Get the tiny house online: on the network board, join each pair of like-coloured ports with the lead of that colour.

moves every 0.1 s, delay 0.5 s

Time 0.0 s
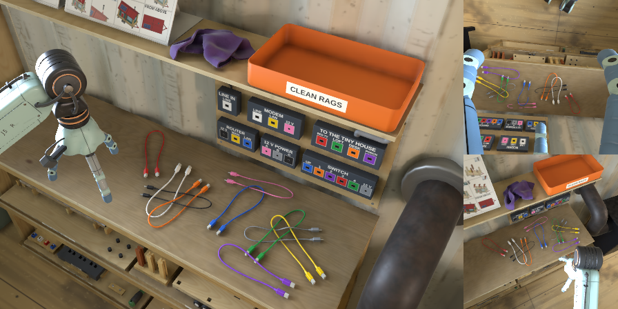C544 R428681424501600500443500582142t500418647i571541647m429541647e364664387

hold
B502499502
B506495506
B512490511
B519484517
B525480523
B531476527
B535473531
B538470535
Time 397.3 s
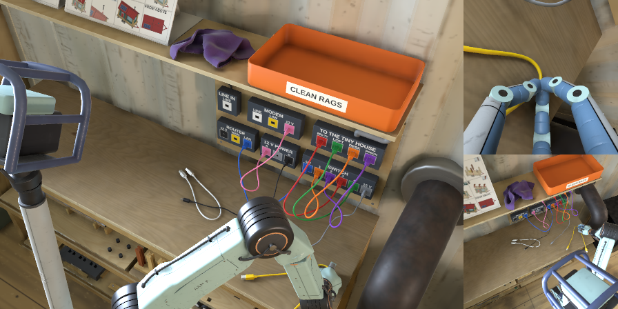C544 R580818448534563570593468484000t500494647i507503648m496505647e521700402

R500503501t500498498i498500496m500497497
Rt500487500i509507499m488504499
Rt500483500i514510500m484507500
Rt500484501m485508501
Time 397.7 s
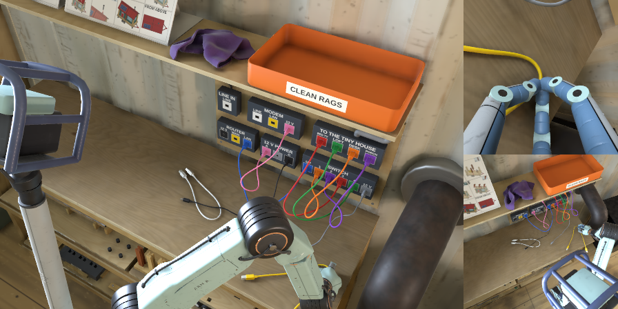C544 R580818448534563570593468484000t500494647i507503648m496505647e521700403

R499499500500500501500t500487501m487506501
R497493499t500489501i503502500m488505501
R494485499500499500500m489503502
R486476503502495499500t500499500m496501501
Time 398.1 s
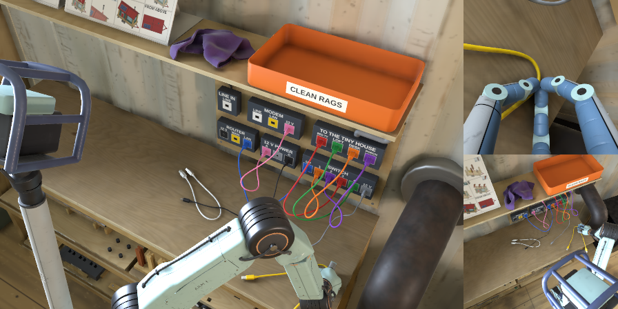C544 R580818448534563570593468484007t500488646i510505646m491506646e522701403

R477472507503490498500t500504500m502499500
R472475512504483498500
R471482516505477498500t500503500m503499500
R472487517505475498500m502499500
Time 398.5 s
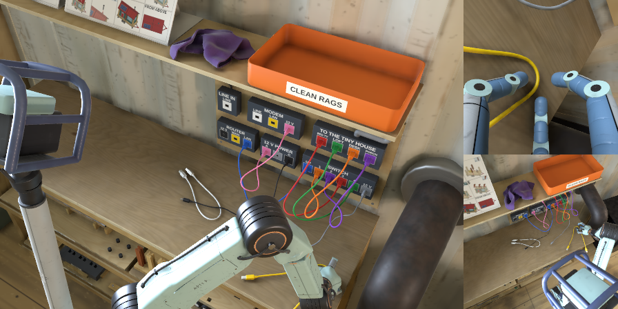C544 R579816448533563570593468484036t500472646i521512647m478513646e521699402

R474491516505474499500t500501500
R475494515505474499500
R477496514504474499500
R479498514504474499500
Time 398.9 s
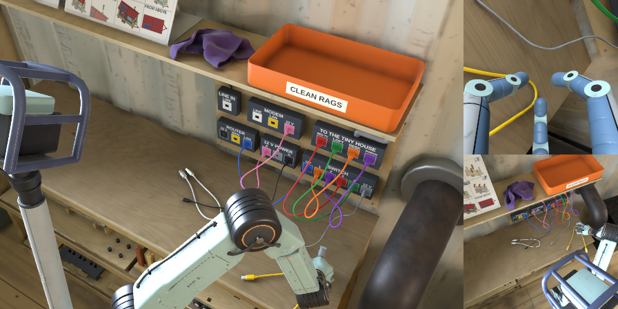C544 R568805452521559578594466501034t500475646i521512647m477513647e515692401

R480498514503474499500
R481499513502474499500
R481499514501474499500
R481500514501474499500
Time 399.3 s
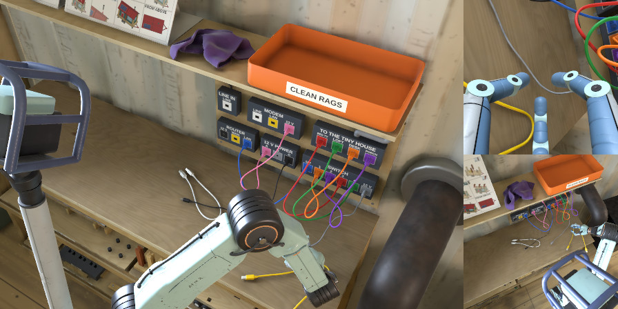C544 R556801459491553584587462533032t500476646i521512647m479512647e516694402

R481500514500474499500
R481501514500475498500
R480502515499475498500
R479503515498475499500
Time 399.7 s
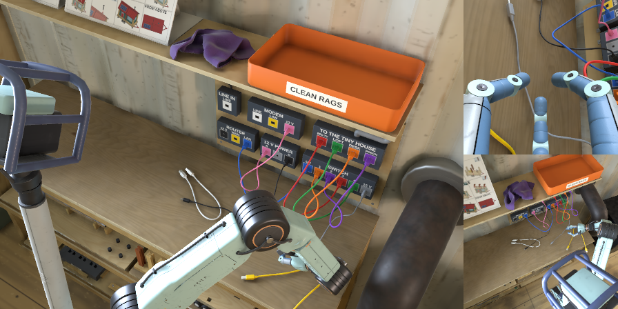C544 R546800464460551576567459562032t500476646i521512647m479512647e519699406

R478504516498475499500
R476506517497475499500
R474510516497477499500
R476514513498485500500
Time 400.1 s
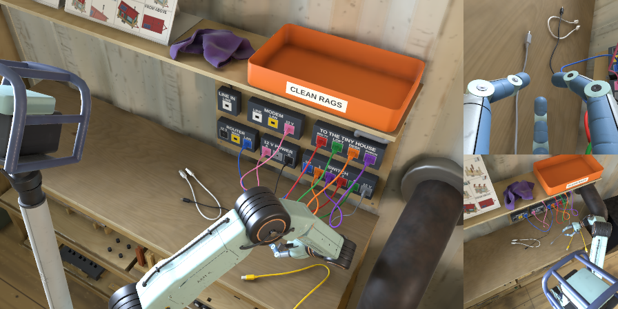C544 R537801470435553555537458583032t500476646i521512647m479512647e520705414

R481514509499494500500
R490509504
R497503501500500500500
hold
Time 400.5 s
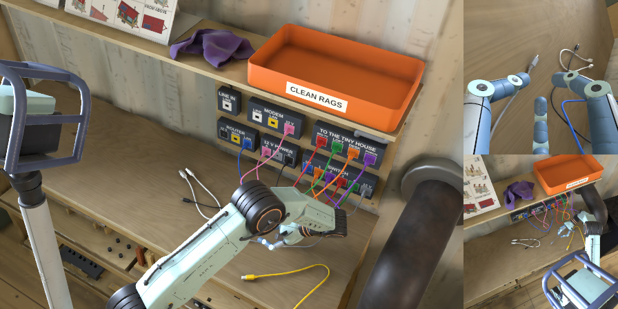C544 R526803476421556525502462592032t500476646i521512647m479512647e519712426

hold
R492508504500498501500i499499500m501500500
R483516508500496501500t500505498i493496497m507496497
R479520507t500501500i499499500m501500500
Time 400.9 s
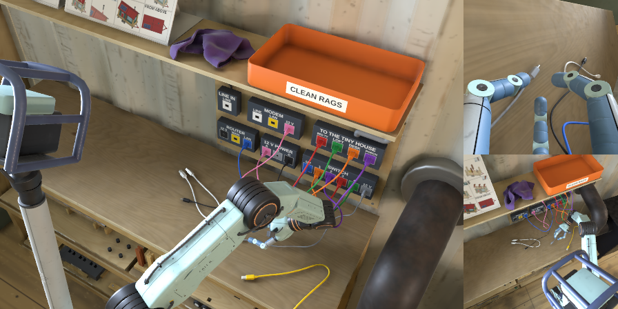C544 R520808479419556516493463593032t500476646i521512647m479512647e516716432

R480518504t500506498i492495497m508495497
R486514502t500498501i502501501m498501501
R494510501t500499501m498501501
R498505500
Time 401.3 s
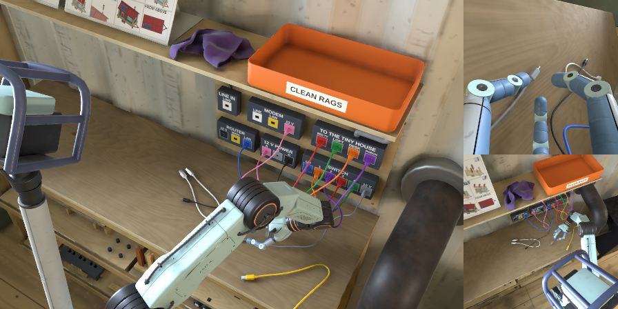C544 R517810480418556514491463593032t500476646i520512647m479512646e516717433

hold
Rm496501502
hold
R500501500t500505500i496497500m502497501
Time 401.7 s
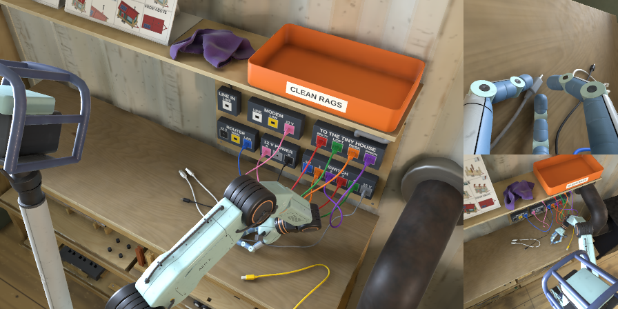C544 R510817482418555513490463593023t500479646i516509645m484509645e515720437

R500502499i496498500
Rt500504499i494497498m504496498
R500502499t500508497i489494495m509493495
R500502499t500509496i488493494m511492494
R500502499
R500502500t500504499i499499500m503496499
